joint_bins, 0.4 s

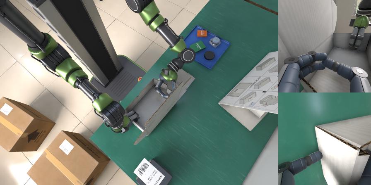R joints 3 -6 92 -14 -79 -85, 456 -207 13, 17 43 -89, 3 90 44, 14, tips 0 -13 127, 12 18 129, -12 18 129. L joints -3 9 55 71 -91 -30, 513 -25 80, 47 -87 -18, -88 -42 -23, 0, tips 0 4 129, 12 -4 130, -12 -4 131. Torso joints 688. Base. Camera 627 -229 846, -29 18 -94, 76 64 -11

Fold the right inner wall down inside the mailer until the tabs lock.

134 130 120 136 135 123 0 128 130 127 128 126 127 128 126 128 128 128 127 128 128 128 0 128 128 128 128 128 128 128 128 128 128 128 128 128
